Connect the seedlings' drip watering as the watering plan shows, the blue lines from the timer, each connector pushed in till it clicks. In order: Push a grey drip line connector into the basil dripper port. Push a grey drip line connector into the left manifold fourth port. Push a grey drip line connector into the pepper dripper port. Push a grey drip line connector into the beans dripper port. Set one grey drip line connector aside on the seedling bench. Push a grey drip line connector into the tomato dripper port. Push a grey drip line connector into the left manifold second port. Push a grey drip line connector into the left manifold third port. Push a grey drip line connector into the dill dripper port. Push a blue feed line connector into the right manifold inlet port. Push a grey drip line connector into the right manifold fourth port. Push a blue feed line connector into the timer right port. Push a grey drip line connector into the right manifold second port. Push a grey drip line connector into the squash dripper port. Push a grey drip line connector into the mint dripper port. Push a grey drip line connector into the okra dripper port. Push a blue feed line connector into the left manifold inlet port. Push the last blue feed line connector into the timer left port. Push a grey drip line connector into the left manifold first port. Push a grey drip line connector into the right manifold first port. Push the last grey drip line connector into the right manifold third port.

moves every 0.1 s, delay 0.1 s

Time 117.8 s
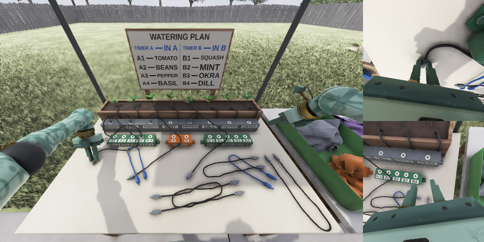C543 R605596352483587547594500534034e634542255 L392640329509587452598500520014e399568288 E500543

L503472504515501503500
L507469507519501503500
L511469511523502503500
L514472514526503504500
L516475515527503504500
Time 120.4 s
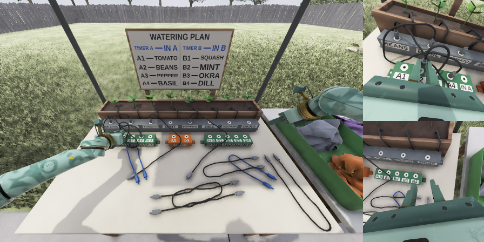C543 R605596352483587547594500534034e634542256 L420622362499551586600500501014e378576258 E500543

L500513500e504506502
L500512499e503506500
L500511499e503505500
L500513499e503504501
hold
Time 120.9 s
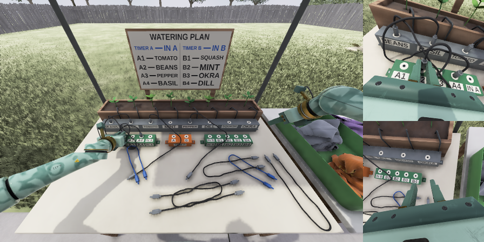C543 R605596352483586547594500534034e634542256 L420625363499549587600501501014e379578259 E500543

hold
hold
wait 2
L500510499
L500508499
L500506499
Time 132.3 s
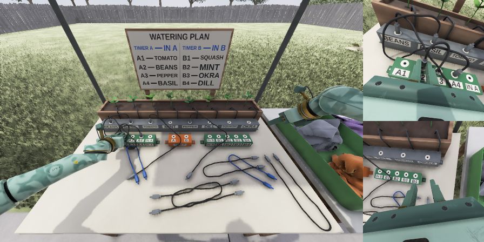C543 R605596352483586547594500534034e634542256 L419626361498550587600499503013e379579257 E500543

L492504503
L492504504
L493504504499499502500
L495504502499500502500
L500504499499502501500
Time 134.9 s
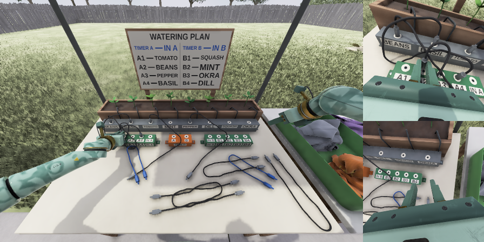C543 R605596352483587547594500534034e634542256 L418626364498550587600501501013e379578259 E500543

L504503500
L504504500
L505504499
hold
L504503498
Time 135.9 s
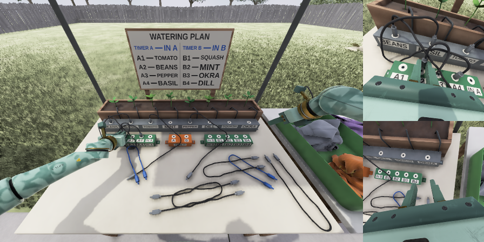C543 R605596352483587547594500534034e634542256 L420626364498549587600501501013e380579259 E500543

L502504496
L502504496
L502504496
L501504496
L500504496
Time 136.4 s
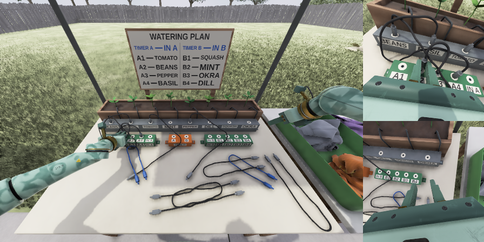C543 R605596352483587547594500534034e634542256 L421626363498549587600501501013e380579258 E500543

L500504495
hold
L499504496
L498504495
hold
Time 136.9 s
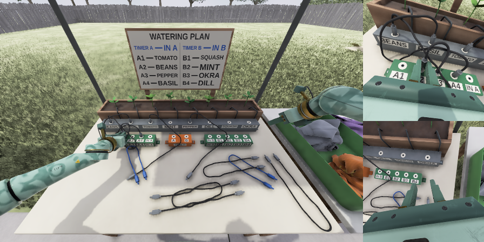C543 R605596352483587547594500534034e634542255 L420626362499549587600501501013e380579258 E500543

L497504495
hold
hold
L498504499
hold
L498504499498500500500
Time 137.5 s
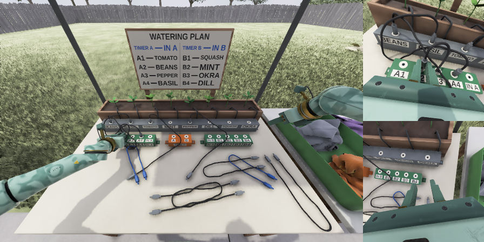C543 R605596352483587547594500534034e634542256 L420626362500549587600500500013e379579257 E500543

hold
hold
L499498499
L498496499496499501500
L499493499495499501500
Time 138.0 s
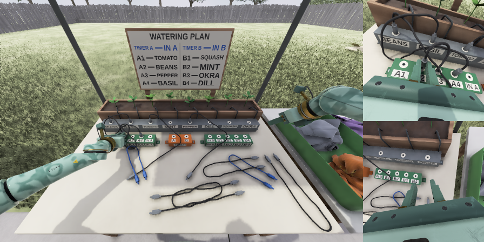C543 R605596352483587547594500534034e634542255 L420626361500551586600500500013e379578257 E500543

L499492498494500500500
L500494497493500500500
L499495498493500500500
L500497499494500500500
L500497499495501500500
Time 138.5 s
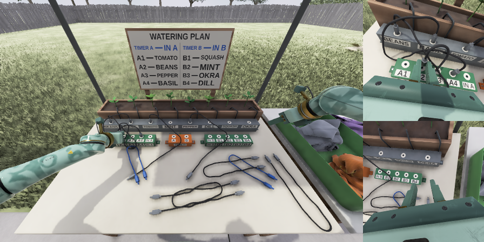C543 R605596352483587547594500534034e634542255 L420623361499560580600501501013e378574260 E500543

L500498499496500500500
L499499498497500500500
hold
hold
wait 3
L501502501500501499500
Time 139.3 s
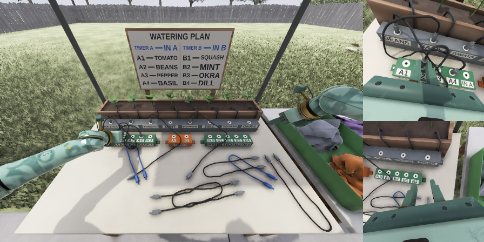C543 R605596352483587547594500534034e634542255 L420622360499564577600501500013e377572261 E500543

L501504502
L500506502
L500507500
L500507500
L500506500
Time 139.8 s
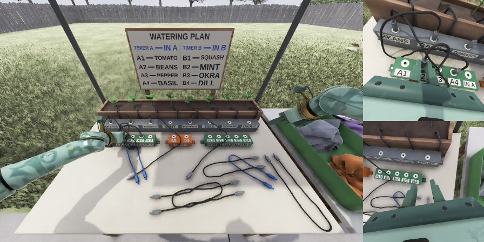C543 R605596352483587547594500534034e634542255 L420625361501564577600500499013e378573261 E500543

L500506500
L500506499
hold
L500505500
hold
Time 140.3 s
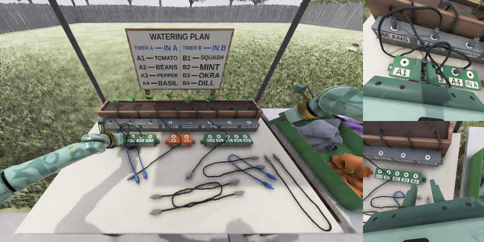C543 R605596352483587547594500534034e634542256 L420627361501564577600500499013e378575261 E500543

hold
L500507500
L500512500
L499515500
L499518499
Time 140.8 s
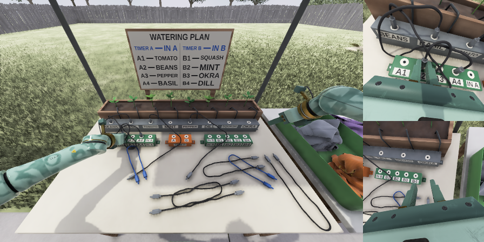C543 R605596352483586547594500534034e634542256 L420628362500562578600500499013e379576262 E500543

hold
hold
L499510500
L500502500
L500499500497500500500
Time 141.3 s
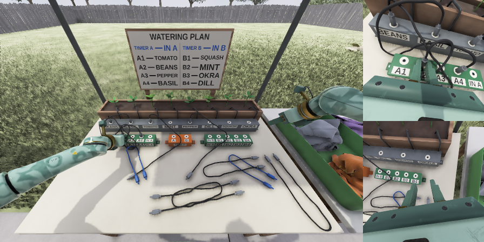C543 R605596352483587547594500534034e634542256 L420629361501563578600500499013e379576261 E500543

L500497500
hold
hold
L500499499
hold
hold
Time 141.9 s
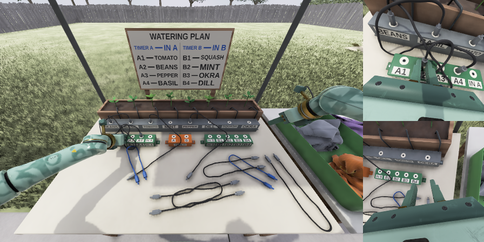C543 R605596352483587547594500534034e634542255 L420629361501565576600500499013e379576261 E500543

hold
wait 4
L500499499500500500521
hold
hold
hold
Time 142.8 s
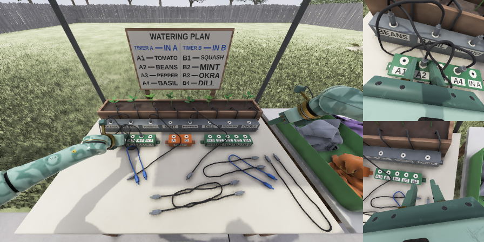C543 R605596352483587547594500534034e634542255 L420629361501564577600500499033e379576261 E500543

hold
L500497497
L500493492
L502487484499500500500
L505481476498501500500
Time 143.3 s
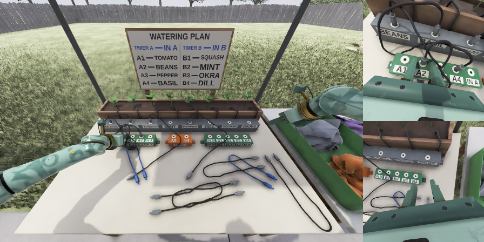C543 R605596352483587547594500534034e634542255 L420627359501565576600500499034e378575260 E500543

L515477468494502500500
L529476463489504500500
L543479462485506501500
L553485464481508502500
L559490467478509502500e523504538
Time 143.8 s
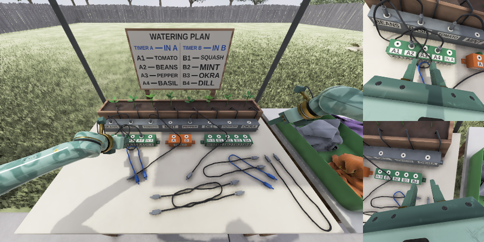C543 R605596352483587547594500534034e634542256 L433616341505576564600500493034e374569258 E500543

L562494470477510503500e532504547
L562497473476510504500
L564499473475511505500
L564501475475511506500
L563503476475510507500
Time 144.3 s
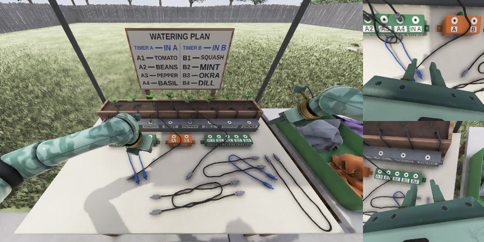C543 R605596352483587547594500534034e634542255 L466614326507596527597500475034e392571281 E500543

L562505477475510508500
L562507477474510509500
L559511479475510510500
L555514481476509511500e581496513
L545517484478507510500e576502502
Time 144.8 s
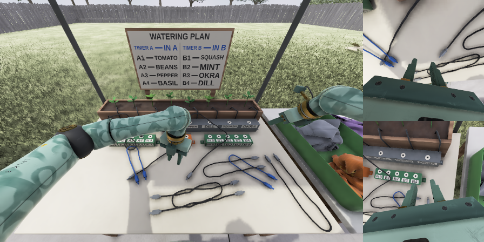C543 R605596352483587547594500534034e634542255 L497619315491598482591501458034e428566301 E500543

L534519487481506509500
L522520491486504507500
L512519494491502505500
L504514497495501502500
L500507499498500501500
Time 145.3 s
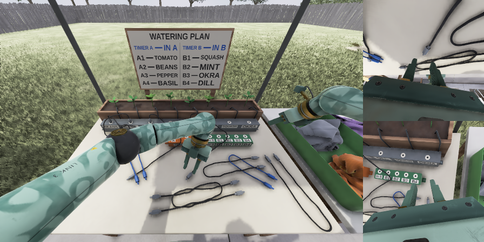C543 R605596352483587547594500534034e634542255 L510628309475587457587500450034e460567298 E500543

L499502500
hold
hold
L500506500
L501512500500499499500
L501515500
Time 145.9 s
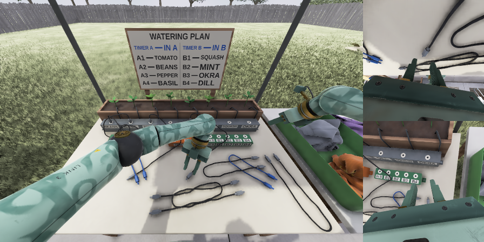C543 R605596352483587547594500534034e634542255 L511630310475586456587500450034e463569297 E500543

L501516500
L500515500501500500500
L500513499
L500509500
L500507500
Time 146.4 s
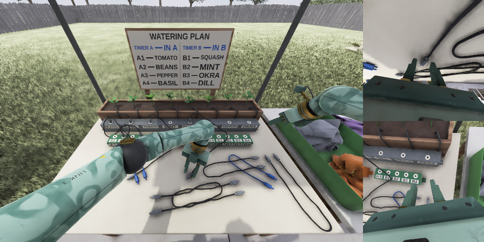C543 R605596352483587547594500534034e634542255 L511638310476587456587500451034e466573294 E500543

hold
L500501499
hold
hold
L500500500500500500466
hold
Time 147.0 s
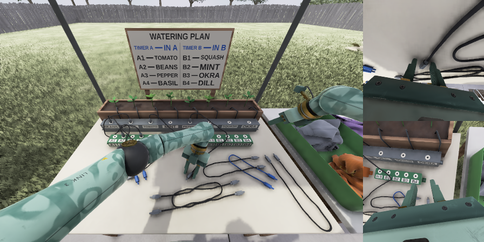C543 R605596352483587547594500534034e634542255 L511640310476587456587500451034e467573293 E500543

hold
hold
L499494501503500499500
L497484503507499497500
L491474507511498494500
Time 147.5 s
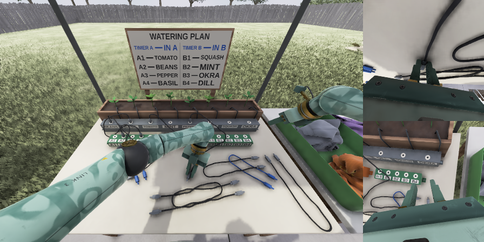C543 R605596352483587547594500534034e634542255 L511640310476587458587500451015e465573294 E500543

L482468511516496491500
L472468517520495489500e432493511
L463470522523493488500e427496502
L457474526525492488500e428498494
L452476528526491489500e429500486
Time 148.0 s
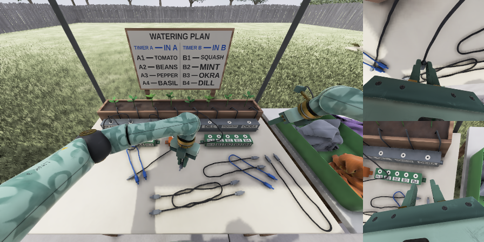C543 R605596352483587547594500534034e634542255 L500625317493599486591500458015e435570300 E500543

L450480529527490490500
L448483531527490491500
L446486532527490493500
L444488533528490494500
L443491534528490495500
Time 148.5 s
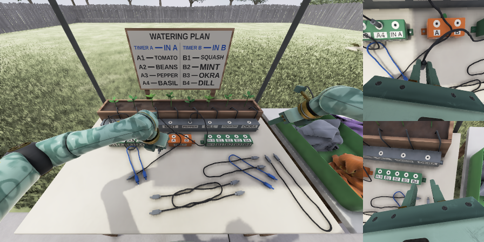C543 R605596352483587547594500534034e634542255 L474615333509594534597500474014e401571288 E500543

L442493534528490495500
L443496533527490496500
L446499533526490498500
L452505530522492499500
L462510526518494499500
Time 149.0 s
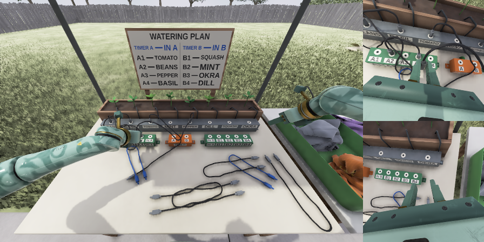C543 R605595352483587547594500534034e634542255 L445612351506566575600500493014e382573268 E500543

L473513520513495500500
L484514514507497500500
L493512509503498500500
hold
L499502501
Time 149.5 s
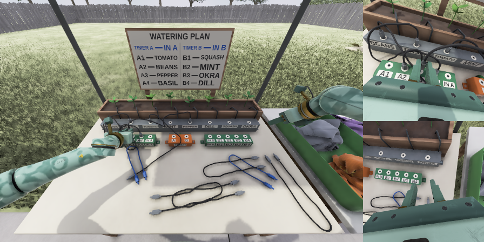C543 R605596352483587547594500534034e634542255 L433618361500550586600500500014e381577263 E500543

hold
hold
hold
L500504502
L499508504e503500503
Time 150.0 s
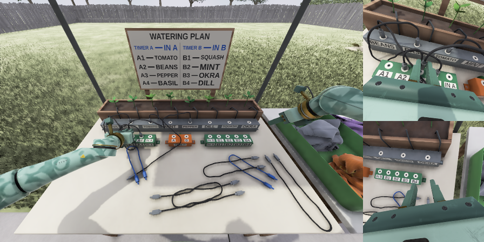C543 R605596352483587547594500534034e634542255 L432618361500550586600500500014e381577263 E500543

L499511503
L499511502
L500512500
L500509500
L500508499
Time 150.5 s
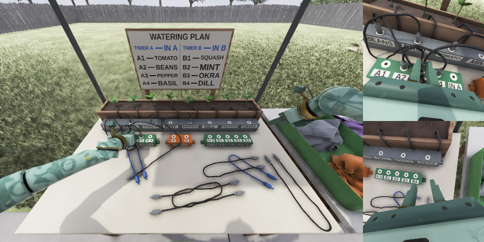C543 R605596352483587547594500534034e634542256 L432624363500550586600500500014e383579264 E500543

L500508499
L500509499
hold
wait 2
L500507499
L500506499
